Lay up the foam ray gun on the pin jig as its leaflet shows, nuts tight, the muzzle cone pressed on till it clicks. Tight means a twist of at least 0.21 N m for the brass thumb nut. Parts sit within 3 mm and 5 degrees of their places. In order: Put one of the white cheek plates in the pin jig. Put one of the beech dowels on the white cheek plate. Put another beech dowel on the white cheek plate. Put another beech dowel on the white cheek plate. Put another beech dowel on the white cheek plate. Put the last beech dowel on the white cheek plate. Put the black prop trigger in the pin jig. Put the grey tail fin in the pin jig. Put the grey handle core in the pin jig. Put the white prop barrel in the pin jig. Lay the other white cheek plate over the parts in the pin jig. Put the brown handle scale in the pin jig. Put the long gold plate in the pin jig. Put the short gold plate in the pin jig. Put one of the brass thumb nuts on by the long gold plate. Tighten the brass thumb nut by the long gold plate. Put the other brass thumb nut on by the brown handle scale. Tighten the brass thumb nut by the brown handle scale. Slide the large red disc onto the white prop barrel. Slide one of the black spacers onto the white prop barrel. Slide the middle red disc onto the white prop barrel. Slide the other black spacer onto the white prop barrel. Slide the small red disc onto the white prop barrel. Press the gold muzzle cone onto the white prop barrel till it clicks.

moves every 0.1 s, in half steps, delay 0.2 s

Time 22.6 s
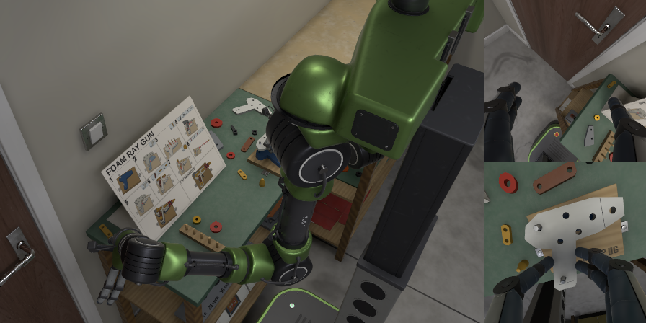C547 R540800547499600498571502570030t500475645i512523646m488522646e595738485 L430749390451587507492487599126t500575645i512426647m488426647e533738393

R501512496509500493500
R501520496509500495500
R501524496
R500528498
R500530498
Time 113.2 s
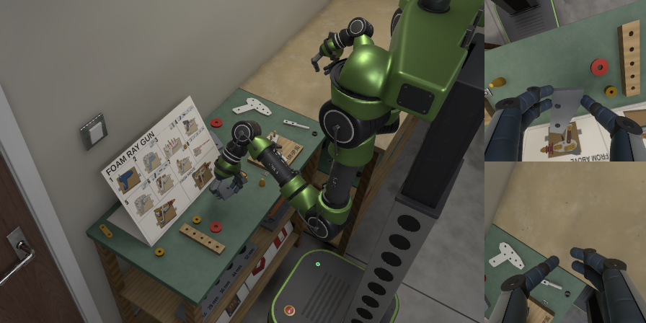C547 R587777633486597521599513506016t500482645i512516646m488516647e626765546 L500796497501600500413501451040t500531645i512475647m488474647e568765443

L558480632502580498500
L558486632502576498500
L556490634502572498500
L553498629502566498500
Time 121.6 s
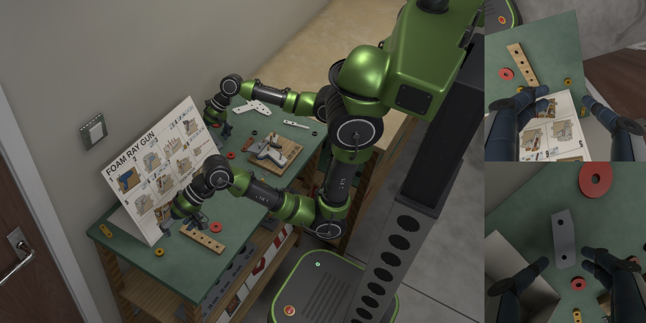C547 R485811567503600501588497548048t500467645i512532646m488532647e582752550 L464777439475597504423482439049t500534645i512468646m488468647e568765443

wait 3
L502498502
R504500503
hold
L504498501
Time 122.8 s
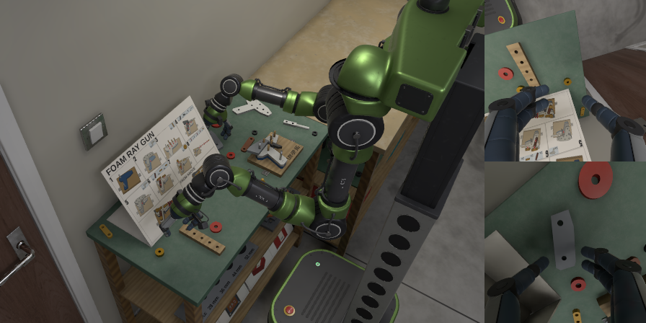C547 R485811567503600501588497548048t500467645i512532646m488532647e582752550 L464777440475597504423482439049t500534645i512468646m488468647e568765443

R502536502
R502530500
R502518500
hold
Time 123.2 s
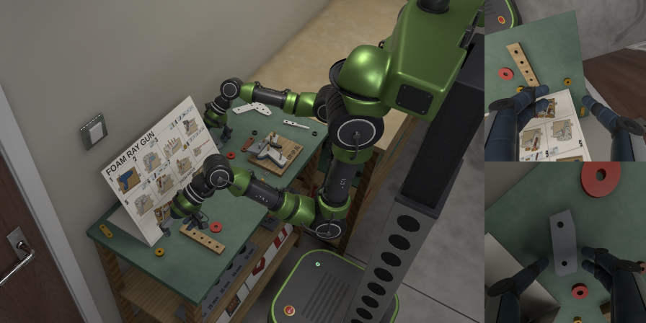C547 R485816568502600501588498548048t500467645i512532646m488532647e582752550 L464777440475597504423482439049t500534645i512468646m488468647e568765443

hold
hold
Rt500505500i500495500m500494499
hold
Rm500495500
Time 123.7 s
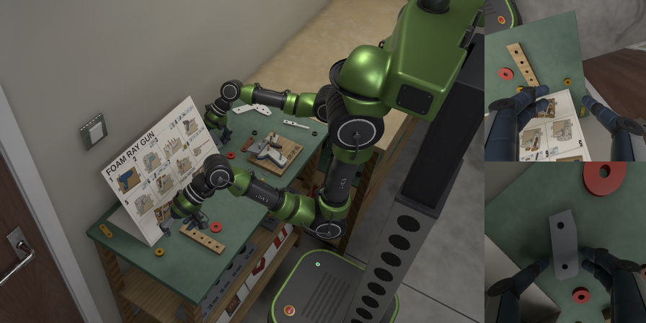C547 R485817568501600501588498548047t500467645i512532646m488532647e582752550 L464777440475597504423482439049t500534645i512468646m488468647e568765443

Rt500505500i500496500m500496500
Ri500496500m500496500
Rt500504500i500496500m500495500
Rt500501500i500496500
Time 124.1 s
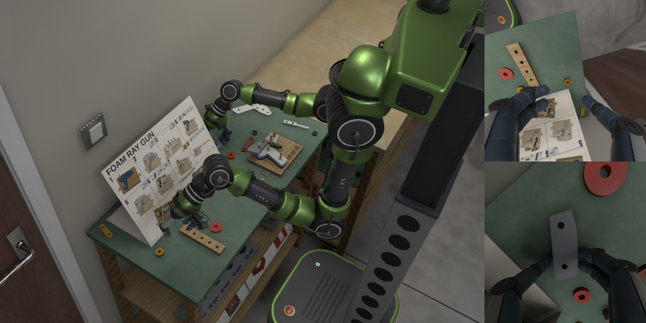C547 R484817568501600501588498548037t500472645i512526646m488525646e582752550 L464777440475597504423482439049t500534645i512468646m488468647e568765443

Rt500502500i500499500m500499500
Rt500507498i500496499m500496499
Rt500512497i500493498m500493498
R504498499t500514496i500491497m500491497
R504490499i500490497m500490497
R504478501
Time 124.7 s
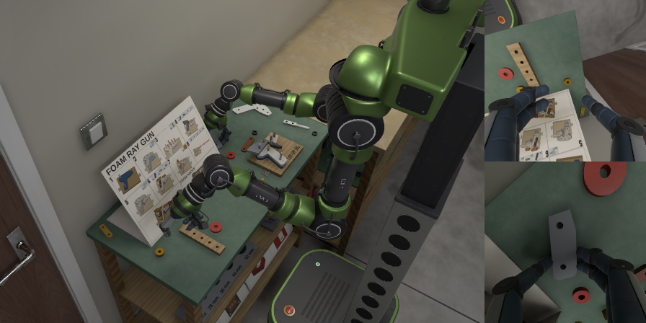C547 R484817568501600501588498548032t500474645i512524646m488523647e582752550 L464777440475597504423482439049t500534645i512468646m488468647e568765443

R502466500
R502466500
hold
hold
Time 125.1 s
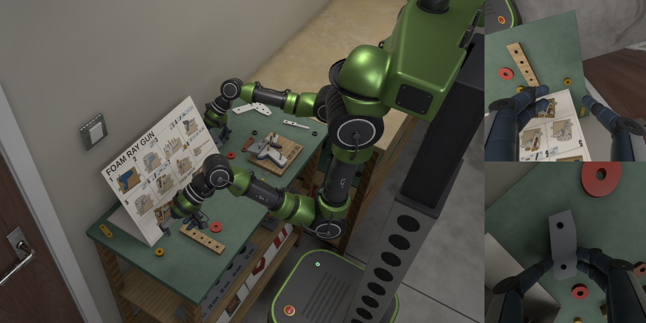C547 R485814568502600501588498548032t500474645i512524646m488523646e582753550 L464777440475597504423482439049t500534645i512468646m488468647e568765443

hold
hold
R517476495500498500500
R537454488500494500500
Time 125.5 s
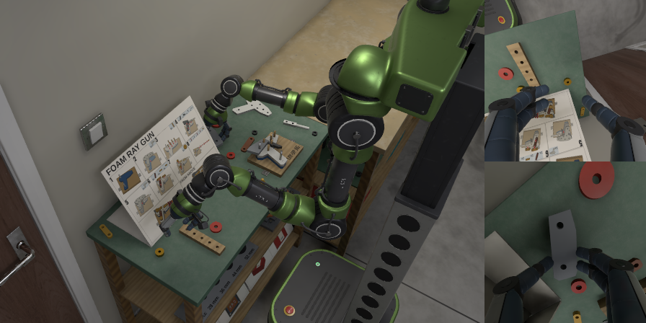C547 R485812567502600501588498548032t500474645i512524646m488523646e582753550 L464777440475597504423482439049t500534645i512468646m488468647e568765443

R565438475500492500500
R591434465500490500500
R609434456498486500500
R616434453498484500500
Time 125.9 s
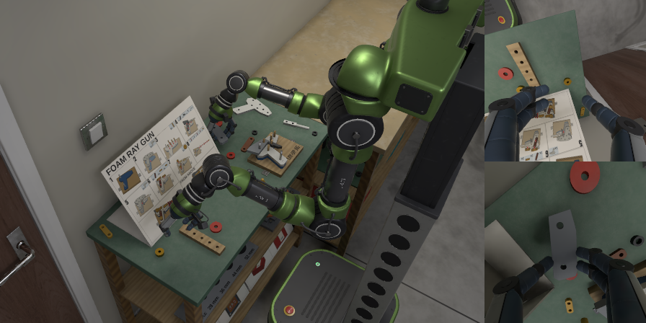C547 R494803564501600501586498552032t500474645i512524646m488523646e590757548 L464777440475597504423482439049t500534645i512468646m488468647e568765443

R618440450500484498500
R619448446500482498500
R622460442500482498500
R624474442498482498500
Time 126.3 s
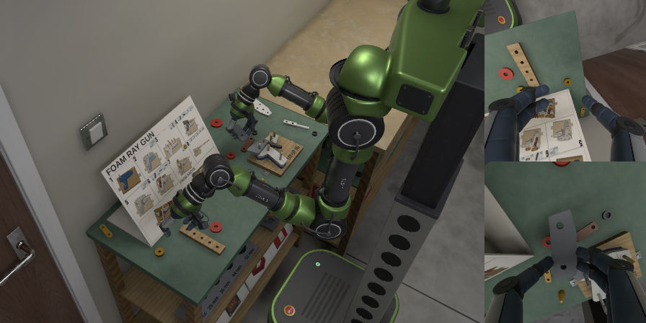C547 R513793556501600502580498559032t500474645i512524646m488523646e606763543 L464777440475597504423482439049t500534645i512468646m488468647e568765443

R621492444498484498500
R616508449498486498500
R597520458500488498500
R574526470500490498500
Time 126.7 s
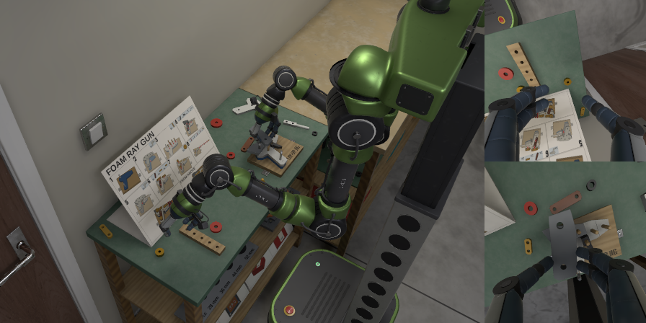C547 R533790546501600502574498567032t500474645i512524646m488523646e624765537 L464777440475597504423482439049t500534645i512468646m488468647e568765443

R546520484
hold
hold
hold
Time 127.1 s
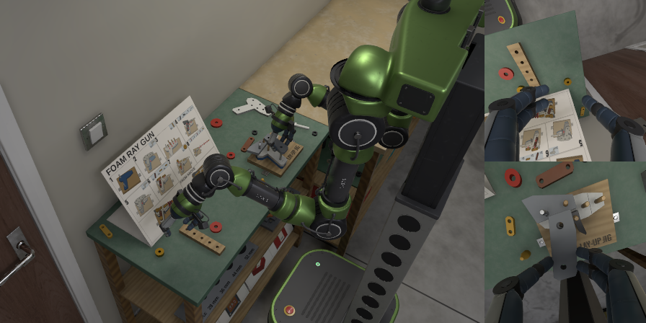C547 R543794542501600502571498570032t500474645i512524646m488523646e634765535 L464777440475597504423482439049t500534645i512468646m488468647e568765443

hold
hold
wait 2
R502500498
hold
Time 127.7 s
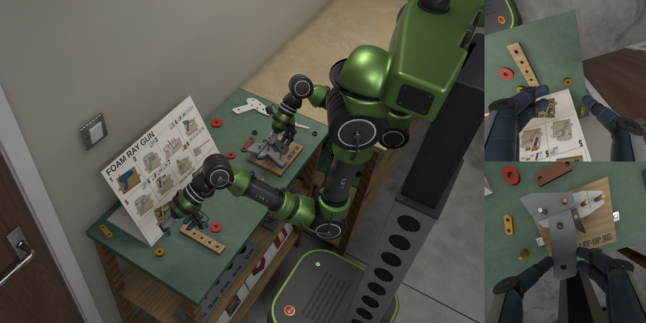C547 R543794542502600502571498570032t500474645i512524646m488523646e634765535 L464777440475597504423482439049t500534645i512468646m488468647e568765443

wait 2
R502504500500498502500
R502508500
R504512501500498502500
R504512501
hold
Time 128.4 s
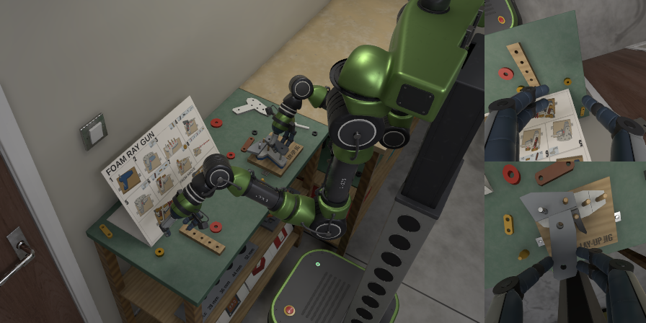C547 R543795542501600502571498571032t500474645i512524646m488523646e635765535 L464777440475597504423482439049t500534645i512468646m488468647e568765443

hold
hold
hold
R500504500496500497500
R498510502495500495500
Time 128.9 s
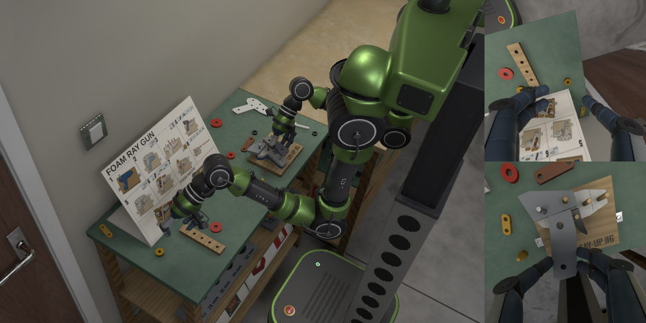C547 R543796542501600502570498571032t500474645i512524646m488523646e636765534 L464777440475597504423482439049t500534645i512468646m488468647e568765443

R498514502495500495500
R500514502497500495500
R502512500
R502510500
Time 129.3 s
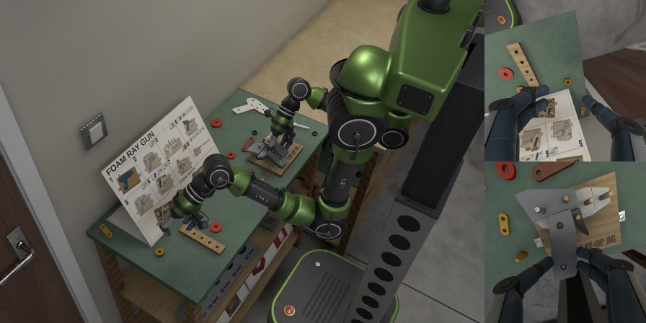C547 R543798543503600499570498571032t500474645i512524646m488523646e634765535 L464777440475597504423482439049t500534645i512468646m488468647e568765443

R502508500
hold
hold
hold
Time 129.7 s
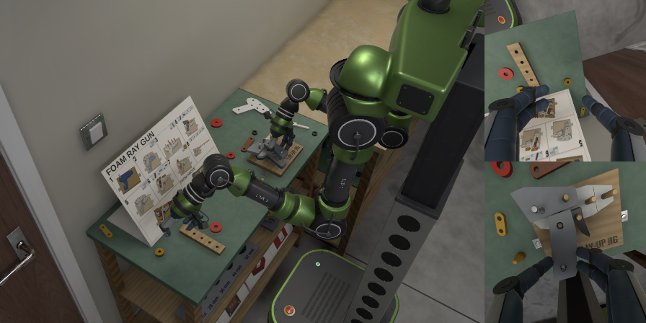C547 R543800543504600499570498571032t500474645i512524646m488523646e634765535 L464777440475597504423482439049t500534645i512468646m488468647e568765443

R502504498503500505500
R505512497507500507500
R505520497
R504526499
R502526500502500502500
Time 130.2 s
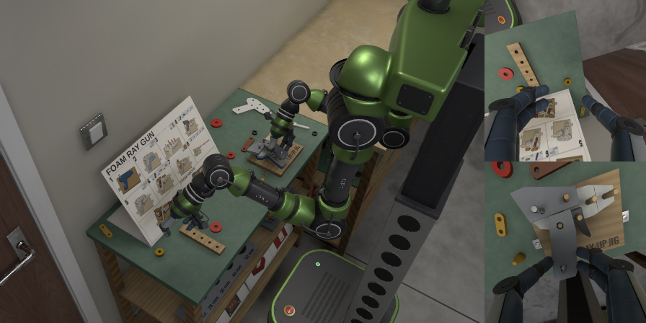C547 R543801542502600501570498571032t500474645i512524646m488523646e637765534 L464777440475597504423482439049t500534645i512468646m488468647e568765443

R502524500
R502516500
R502508498
hold
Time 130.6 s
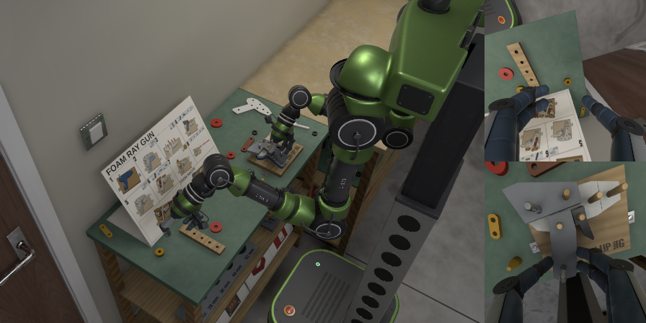C547 R543806543501600502570498571032t500474645i512524646m488523646e638765534 L464777440475597504423482439049t500534645i512468646m488468647e568765443

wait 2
Rt500509498i500492498m500492498
Rt500503499i500497499m500497499
Rt500499500i500501500m500501500
Rt500498500i500502500m500502500
Rt500497500i500503500m500503500
Rt500497500i500504500m500504500
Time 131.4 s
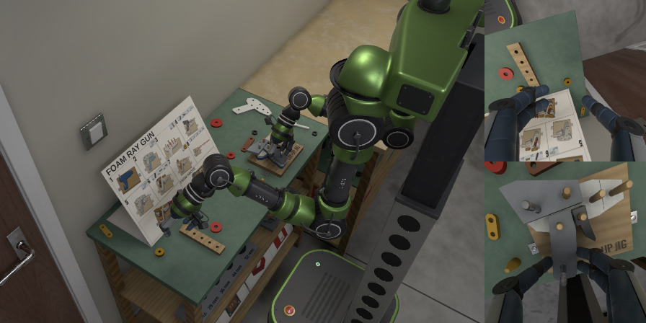C547 R543806542500600502570498571034t500473645i512525646m488524646e638765534 L464777440475597504423482439049t500534645i512468646m488468647e568765443

hold
Ri500503500m500503500
R502496500m500502500
R502486500m500502500
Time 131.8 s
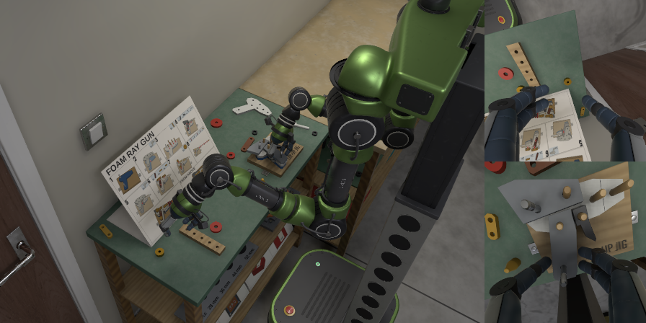C547 R543806542500600502570498571042t500470645i512529646m488528646e638765534 L464777440475597504423482439049t500534645i512468646m488468647e568765443

R502472500
R502460500t500499500
R502454500
R502466500
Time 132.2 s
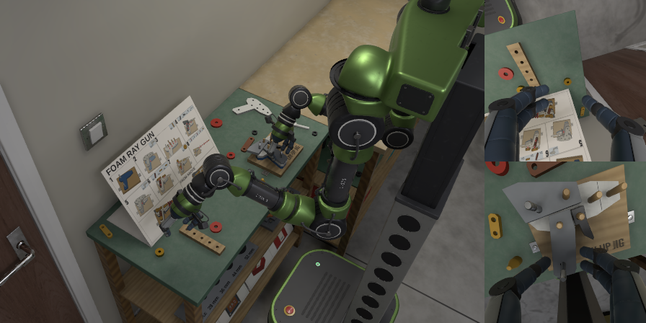C547 R543803542500600502570498571043t500469645i512530646m488530646e637765534 L464777440475597504423482439049t500534645i512468646m488468647e568765443

R502480500
hold
hold
hold
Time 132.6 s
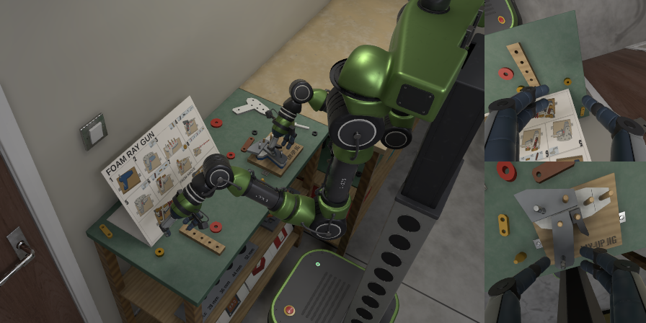C547 R543798542500600502570498571044t500469645i512530646m488530646e636765534 L464777440475597504423482439049t500534645i512468646m488468647e568765443

R502484500509488506500t500503500i500496500m500496500
R501470504520476514500t500504500m500495500
R501466516537454523500i500496500
R503472531552438527500t500504500i500496500m500495500
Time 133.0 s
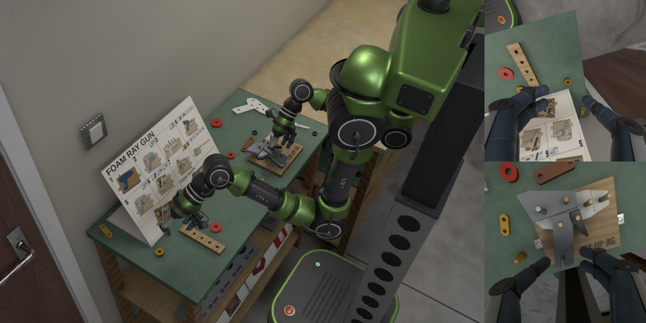C547 R543796543497600506566497575039t500471645i512527646m488527646e637765534 L464777440475597504423482439049t500534645i512468646m488468647e568765443

R503480543564426527500t500504500i500496500
R504488549569422524500t500500501i500499500m500499500
R507498554570418516500t500504499i500496499m500496499
R508504556571416510500t500501500i500499500m500499500
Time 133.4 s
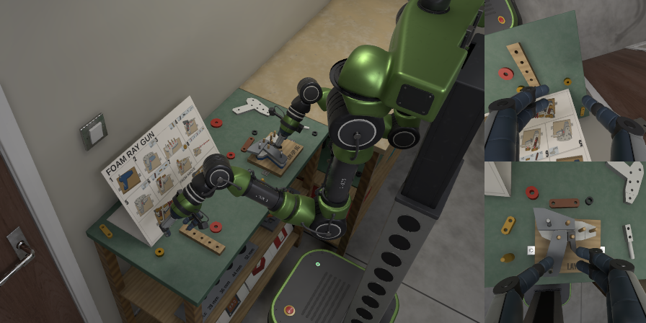C547 R542792550474590533534476591031t500475645i512523646m488523646e644764534 L464777440475597504423482439049t500534645i512468646m488468647e568765443

R513510555570414504500t500506498i500496499m500495499
R517512554567414498500t500501500i500500501m500499500
R521516552567414489500t500505499i500496499m500496499
R523520553564412483500t500498502i500502501m500503501
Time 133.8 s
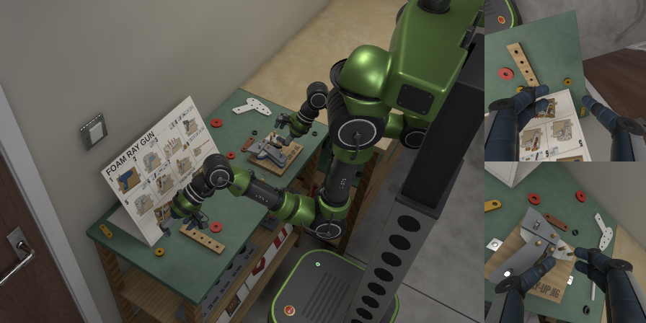C547 R543793560449571548491441580025t500479644i512521646m488520646e653761531 L464777440475597504423482439049t500534645i512468646m488468647e568765443

R525524553561412478500m500503501
R530524552558410472500t500497501
R531526552555410467500
R533526553552410460500
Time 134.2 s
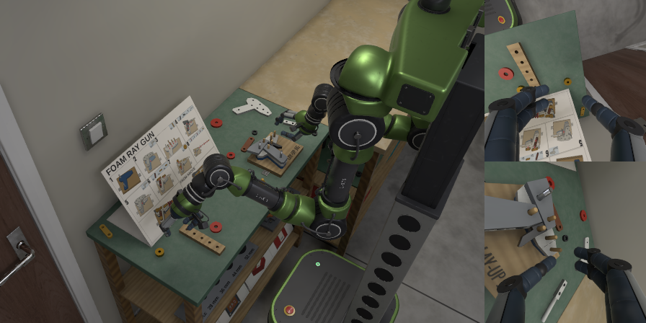C547 R547797569432562540451422538028t500477646i512522647m488522647e657760526 L464777440475597504423482439049t500534645i512468646m488468647e568765443

R533528555548412456500
R533526556543412451500
R530524560538412446500
R528522562534414443500
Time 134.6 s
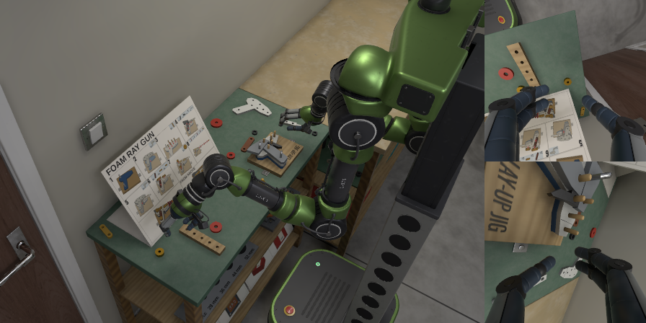C547 R552802578432570522427434483029t500477645i512523647m488522647e653760523 L464777440475597504423482439049t500534645i512468646m488468647e568765443

R525522563529414438500
R521522565524416435500
R515520564516416430500
R512520559512420429500
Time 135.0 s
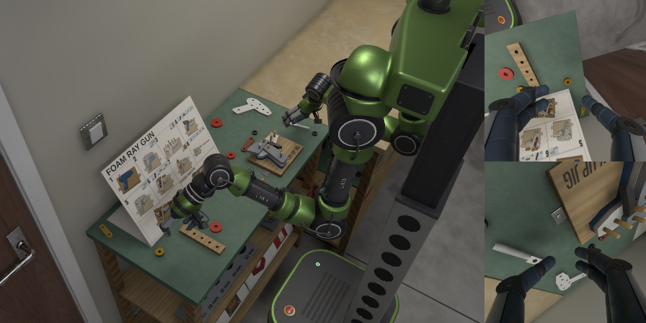C547 R557806589453588505431467435029t500477645i512523647m488522647e642764526 L464777440475597504423482439049t500534645i512468646m488468647e568765443

R506518546507428434500
R504516533504440444500
R501510516501460462500
R503504507
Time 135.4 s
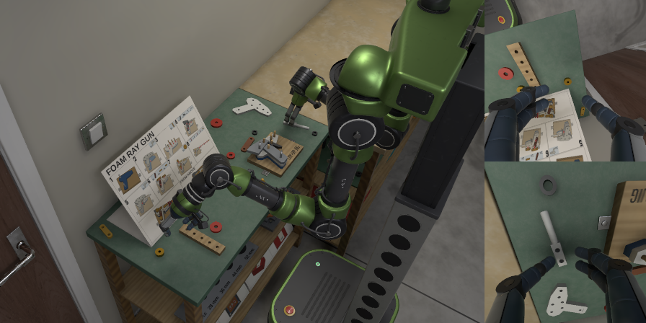C547 R559810597490599497458493409029t500477645i512523647m488522647e629765535 L464777440475597504423482439049t500534645i512468646m488468647e568765443

hold
hold
hold
hold
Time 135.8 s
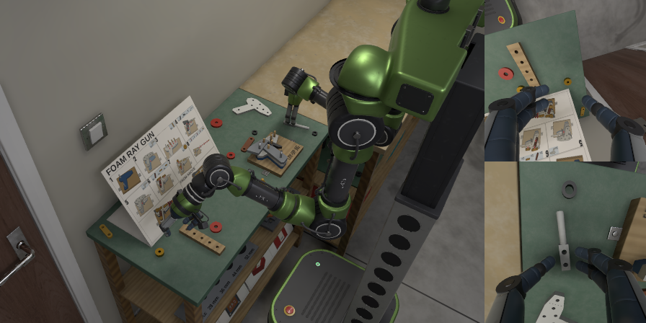C547 R560811598499600496466496406029t500477645i512523647m488522647e626765537 L464777440475597504423482439049t500534645i512468646m488468647e568765443

R500516500
R500532500
R500536500
R502530500
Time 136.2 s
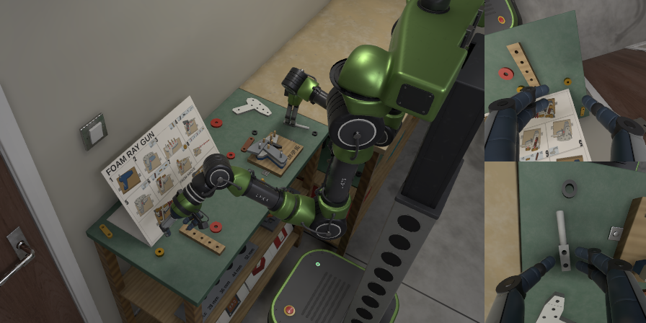C547 R559813598499600496466496406029t500477645i512523647m488522647e626765537 L464777440475597504423482439049t500534645i512468646m488468647e568765443

R502518500
hold
R502504498
hold
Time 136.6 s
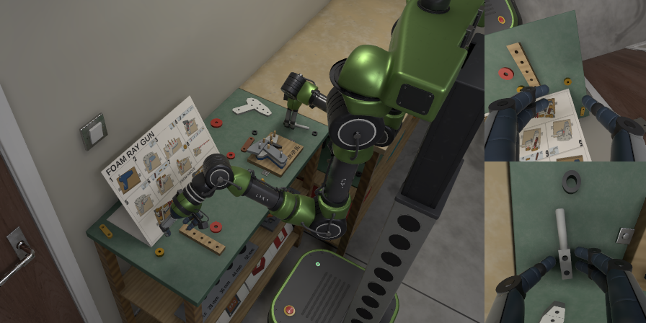C547 R559817599499600497466496406028t500477645i512523647m488522647e626765537 L464777440475597504423482439049t500534645i512468646m488468647e568765443

hold
Rt500504500i500495500m500495500
hold
Ri500495500m500495500
Rt500504500i500495500m500495500
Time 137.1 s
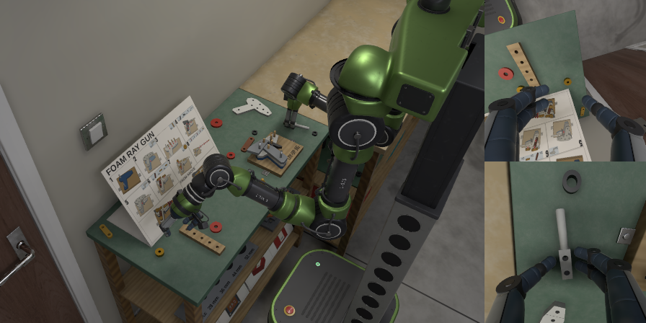C547 R559817599499600497466497406023t500479645i512519647m488519647e627765537 L464777440475597504423482439049t500534645i512468646m488468647e568765443

Rt500504500i500495500m500495500
Ri500495500m500495500
Rt500504501i500494500m500495500
Rt500499501i500494500m500494500
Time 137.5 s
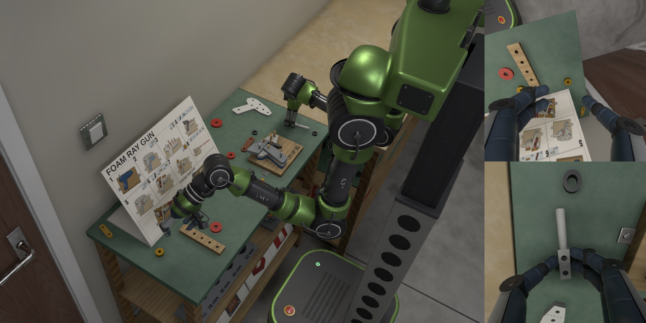C547 R559817599499600497466497406015t500481645i512514647m488514647e627765537 L464777440475597504423482439049t500534645i512468646m488468647e568765443

Rt500504498i500497498m500497498
Rt500509496i500494497m500494497
Rt500514495i500492496m500492496
hold
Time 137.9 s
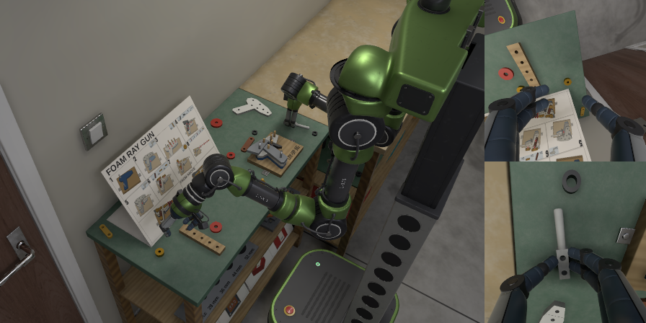C547 R559817599499600497466497406013t500482645i512512647m488512646e627765537 L464777440475597504423482439049t500534645i512468646m488468647e568765443

R502498498t500512496i500491496m500491496
R503490496
R502480498
R502468498
R502468500
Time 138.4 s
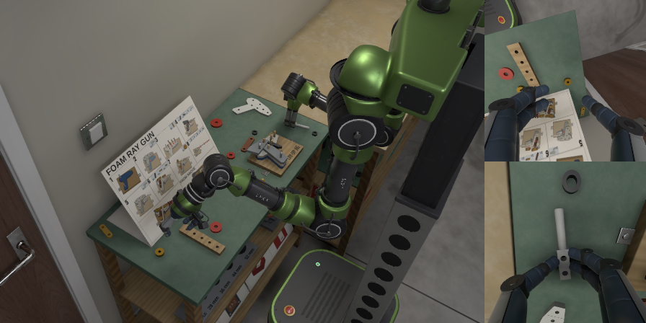C547 R559816598499600496466496406012t500483645i512512646m488512646e627765537 L464777440475597504423482439049t500534645i512468646m488468647e568765443

hold
hold
hold
hold
